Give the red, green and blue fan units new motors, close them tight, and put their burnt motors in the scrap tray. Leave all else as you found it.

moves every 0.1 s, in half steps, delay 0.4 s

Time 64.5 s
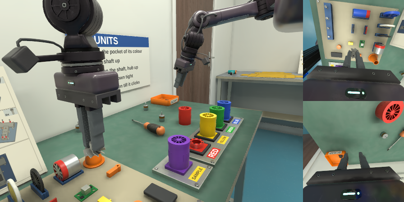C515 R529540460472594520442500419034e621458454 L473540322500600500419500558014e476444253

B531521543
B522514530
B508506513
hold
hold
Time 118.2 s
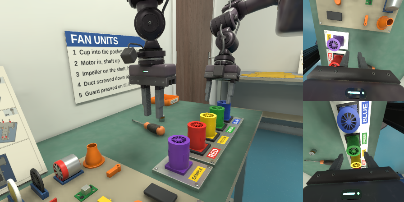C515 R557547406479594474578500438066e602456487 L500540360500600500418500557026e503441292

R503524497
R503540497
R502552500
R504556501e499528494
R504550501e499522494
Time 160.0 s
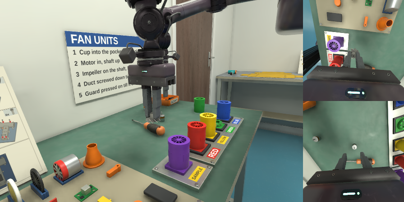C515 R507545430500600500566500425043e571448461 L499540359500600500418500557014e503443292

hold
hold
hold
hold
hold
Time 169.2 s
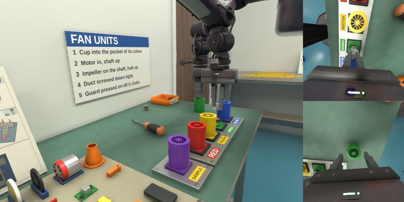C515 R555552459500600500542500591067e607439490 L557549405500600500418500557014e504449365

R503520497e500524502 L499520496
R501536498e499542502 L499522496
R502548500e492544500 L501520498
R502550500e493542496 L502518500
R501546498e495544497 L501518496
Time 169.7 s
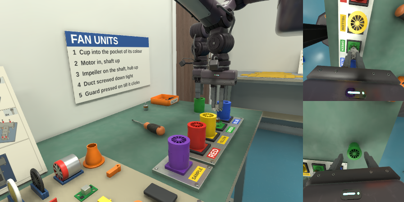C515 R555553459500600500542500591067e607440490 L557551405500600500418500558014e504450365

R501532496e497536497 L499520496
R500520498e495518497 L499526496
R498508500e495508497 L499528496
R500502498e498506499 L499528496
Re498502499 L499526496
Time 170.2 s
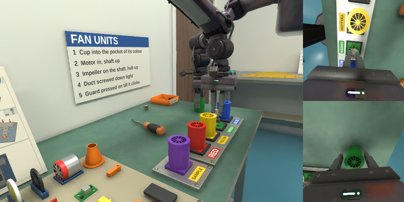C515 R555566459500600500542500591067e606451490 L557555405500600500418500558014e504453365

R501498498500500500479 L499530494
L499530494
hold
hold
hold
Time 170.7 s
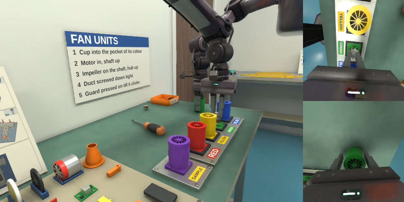C515 R555568458500600500542500591067e606454489 L557558405500600500418500558014e505455366

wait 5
R500498500
hold
hold
L499522494
L499512494
L499506494
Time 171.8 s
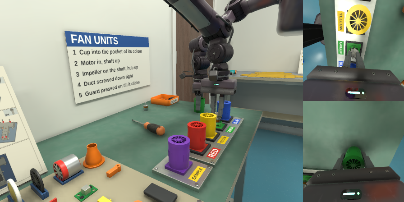C515 R555568459500600500542500591051e606454489 L557558405500600500418500558014e505455366

R500498500 L499500494500500500512
L499498494
hold
R501498496
hold
hold
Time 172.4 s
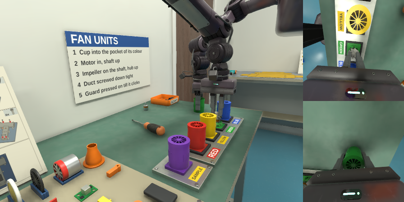C515 R555568459500600500542500591051e606454489 L557558405501600500418500558014e504455365

hold
R501484498 L501484498
R501464498 L499464496
R501434498 L494440493
R501410496500498500500 L487426487
R500404492500490500500e513448503 L466440469
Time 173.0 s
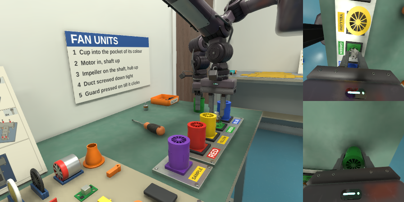C515 R555568459500600500542500591051e606453489 L557557405500600500418500558026e504454365

R500414482500476498500 L445464451
R500440467500450498500 L426484440
R501468452500426500500 L414494432e474476391
R502488440500410500500 L413500430
R503496436500400500500 L416500432
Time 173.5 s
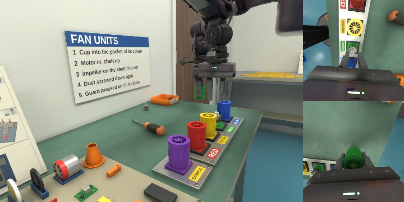C515 R555549458499600500539500592051e611444491 L553543401500600500418500558026e500445358

R503500436500396500500e448480473 L415500430
R503500436500394500500e448480471 L415500430
R503500434500396500500e447486469 L416500432
R505500435500396500500 L416500434
R505500437498394500500 L422500439
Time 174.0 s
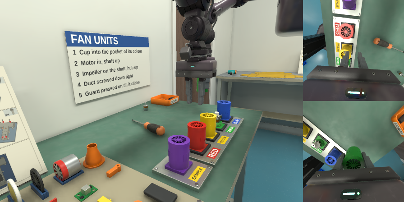C515 R555540445500600500469500595051e605437488 L530540384501600500418500558026e494440327

R505498437498394500500 L432500446
R504498437500396500500 L454498462499500502500
R504500437500396500500 L474498477
R505500437498396500500e455480449 L489498490
R506502441498402500500
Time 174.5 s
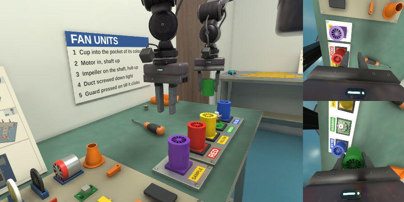C515 R556540427500600500403500523051e591432480 L507541365501600501418500558026e500441298

R505514452500418500500
R504524464500438500500
R503528479498466500500
R502526493499488502500
hold
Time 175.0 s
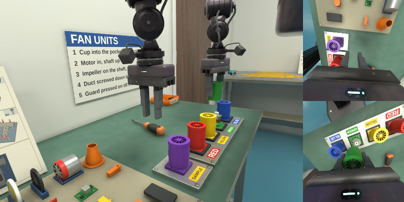C515 R557541410500600500427500432051e578427466 L499541359500600500418500558026e503442292

R502502501
hold
R502500500
hold
hold
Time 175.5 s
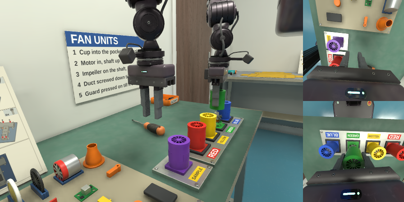C515 R557547405500600500451499413051e573431460 L499541359500600500418500558026e503442292

R504500501 L503498503
R506500501 L505498503
hold
hold
hold
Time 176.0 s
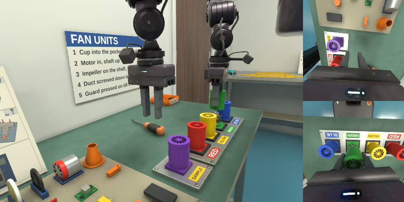C515 R557547405500600500451499413051e573431460 L499541359500600500418500558026e503442292

R504512501
R505528503 L502498501
R505544503
R502550500
R502542500
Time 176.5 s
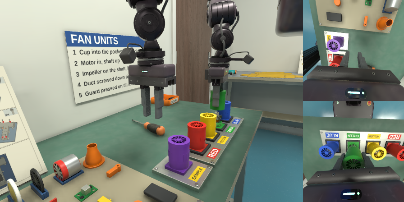C515 R557548405500600500451499413051e573431460 L499541359500600500418500558026e503442292

R502530501
R504520499500500500500
R502514501502508500500
R504508499500550500500
R502502500498594500500
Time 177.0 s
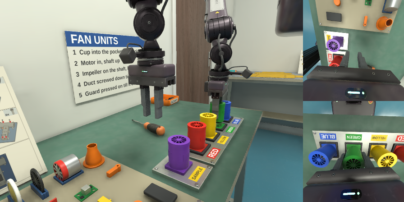C515 R557559405500600500451500413051e570439459 L499541359500600500418500558026e503442292

R502502500498612500500
R502502500500618502500
R502502500500618502500
R502502500500618502500
R502502500500618500500
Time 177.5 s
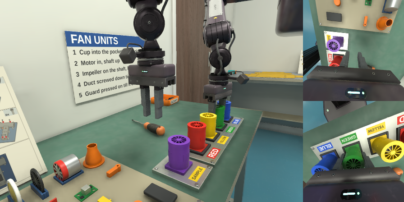C515 R557562405501600500416501445051e570445461 L499541359500600500418500558026e503442292

R502502500500620500500
R502502500500620502500
R502502500500618502500e514532507
R502502501500618500500
R502502501500618500500
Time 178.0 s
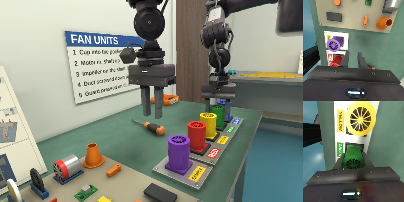C515 R557562405501600500414501551051e575456466 L499541359500600500418500558026e503442292

R502502501502618500500e506518501
R502502501502620500500e500506498
R502502501500618500500e498496499
R502502501500618500500e500502500
R502500501500618498500e498500499 Le495494505
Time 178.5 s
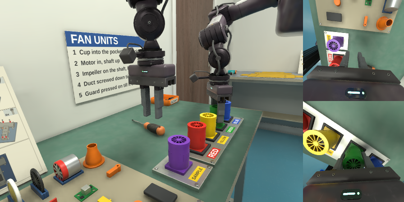C515 R557562405500600499509501600051e580465470 L499541359500600500418500558026e503442292

R504500501500618498500e502506500
R504502501500618498500e497498497
R504502501500618500500
R504500501500618498500e500502498
R504500501500618498500e500502498
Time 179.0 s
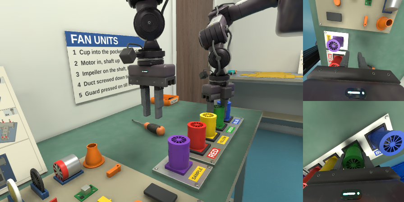C515 R557562405500600500594500535051e580465470 L499541359500600500418500558026e503441292

R504500501500616498500e497498497
R506500499500616498500e500502500
R506500499498618500500
R504502499498610500510e515526505
R504502499498568499509
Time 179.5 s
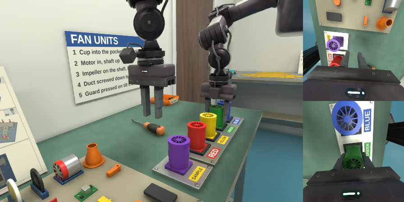C515 R557562405499600500572501431051e580466469 L499540359500600500418500558026e503441292

hold
R502500500500504500500
hold
hold
hold
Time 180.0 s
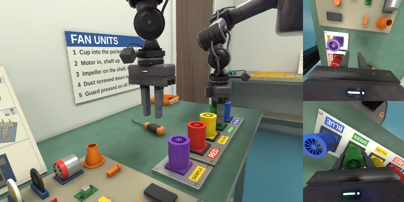C515 R558563405501600500494500400061e582470470 L499540359500600500418500558026e503441292

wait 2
R502498501500450502500
R502498501500400502500
R502500500500384500500e482468494
R504500499500382500500
R504498499500382500500
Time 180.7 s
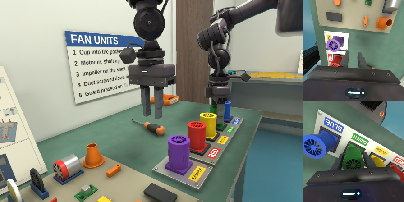C515 R557563405500600500494500400060e582470470 L499541359500600500418500558026e503441292

R502498501500384500500e481460488
R502498501500384500500
R502498500500382500500
R502498500500382500500
R502498500500384500500e482460484
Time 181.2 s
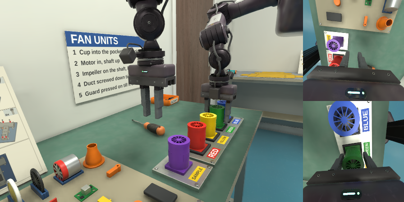C515 R557563405500600500584500445060e578462468 L499541359500600500418500558026e503441292

R504500501500384500500
R504498501500382500500
R502498500500382500500e484460475
R502498500498384500500
R502498500498384500500
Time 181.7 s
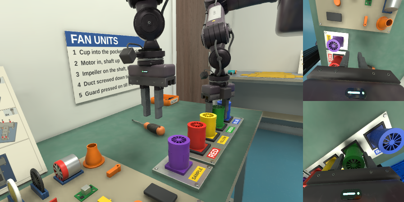C515 R557562405500600500586500551060e573452464 L499541359500600500418500558026e503441292

R502498501500384500500
R502500501500384500500e492480483
R502500500500382500500e497498497
R502500500500382500500e501502504
R502500501500384500500e500498500
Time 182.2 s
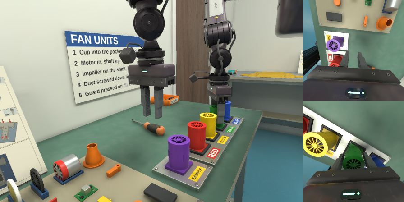C515 R557562405500600500491500600060e569441458 L499540359500600500418500558026e503441292

R502498501500384500500e500500502
R504498499500382500500e501502504
R504498499498382500500e500498498
R502498500498384500500e500498498
R502500501500384500500
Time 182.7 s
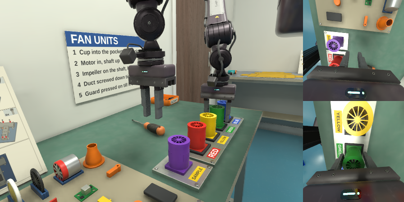C515 R557562405500600500407500536060e568439455 L499541359500600500418500558026e503441292

R502500501500392500486
R502498500500432500500
R504498499500476500500
hold
hold
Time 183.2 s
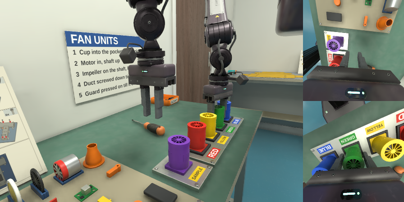C515 R557562405500600500427500431060e567437454 L499541359500600500418500558026e503440293

hold
R502498501500500500494
hold
hold
R502500500500550502500
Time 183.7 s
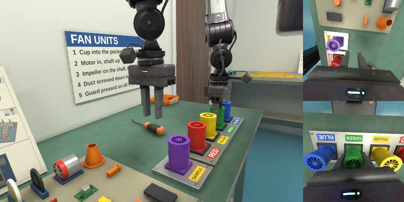C515 R557562405500600500451500413051e566434451 L499541359500600500418500558026e503440293

R502500500500600502500
R502500500500616500500
R502500501500618500500
R502500501500618500500
R504500501500616500500
R504500501500616500500
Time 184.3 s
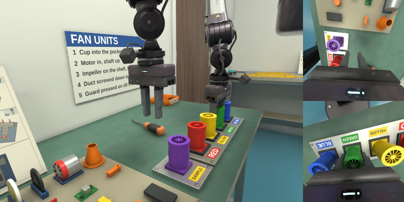C515 R557562405500600500423500436051e567438454 L499541359500600500418500558026e503440293

R504500499500616500500
R504500499500618500500
R504500499500618500500
R504500499500616500500
R504500499500616500500
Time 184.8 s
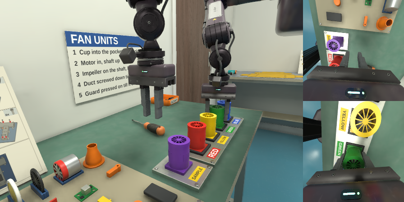C515 R557562405500600500409500542051e572449463 L499541359500600500418500558026e503440293

R504500499498618500500e515528511
R504500499498618500500
R504500499500616500500
R504500499500616500500e509520502
R504500499500616500500e502506500
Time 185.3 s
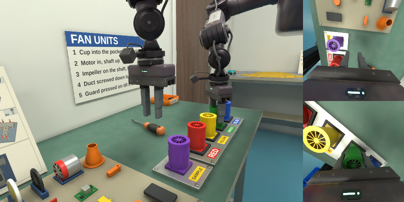C515 R557562405500600500498500600051e577460468 L499541359500600500418500558026e503441293

R503500497500618500500e500500502
R503500497500618500500e500502500
R504500499500616500500e500500500
R502500500500616500500e500502500
R502500500500618500500e500502500
